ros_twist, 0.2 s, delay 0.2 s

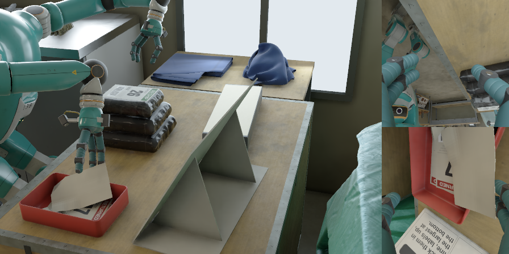R 472 -524 101, -2 -54 -84, 4 84 -54, 120, tips 0 -70 146, 12 67 147, -12 67 147. L 513 178 140, -26 -44 -86, 80 -60 7, 69, tips 0 44 145, 12 -42 147, -12 -43 146. Base. Camera 794 -1515 713, -6 89 -45, 100 5 -3

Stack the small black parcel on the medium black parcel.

right_twist: {linear: {x: -0.007, y: -0.038, z: 0.011}, angular: {x: 0.00, y: 0.00, z: -0.04}}
right_gripper: {position: 0.112}
right_thumb: {thumb_x: 0.000, thumb_y: 0.001, thumb_z: 0.005}
right_index: {index_x: 0.000, index_y: -0.011, index_z: 0.004}
right_middle: {middle_x: 0.000, middle_y: -0.008, middle_z: 0.005}
left_twist: {linear: {x: 0.000, y: 0.000, z: 0.000}, angular: {x: 0.00, y: 0.00, z: 0.00}}
left_gripper: {position: 0.070}
left_thumb: {thumb_x: 0.000, thumb_y: 0.000, thumb_z: 0.000}
left_index: {index_x: 0.000, index_y: 0.000, index_z: 0.000}
left_middle: {middle_x: 0.000, middle_y: 0.000, middle_z: 0.000}
cmd_vel: {linear: {x: 0.000, y: 0.000}, angular: {z: 0.00}}
